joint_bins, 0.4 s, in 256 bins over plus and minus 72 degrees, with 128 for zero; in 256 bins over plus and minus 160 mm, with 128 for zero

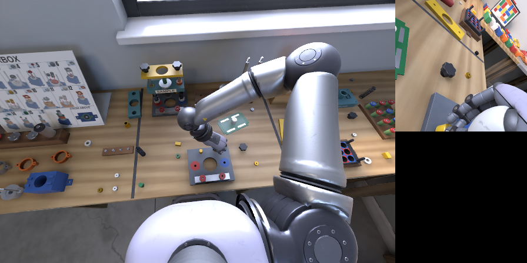R joints 109 21 50 120 106 87 21, 323 -100 55, 0 0 -100, -41 -91 0, 1, tips 12 32 104, 20 47 105, 6 46 105, -8 33 55. Torso joints 812. Base. Head -6 63. Camera 114 -7 614, 45 -4 -89, -10 -99 0

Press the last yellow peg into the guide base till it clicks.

127 127 127 127 127 127 128 5 128 128 128 128 128 128 128 129 128 128 128 128 128 128 128 128 128 128
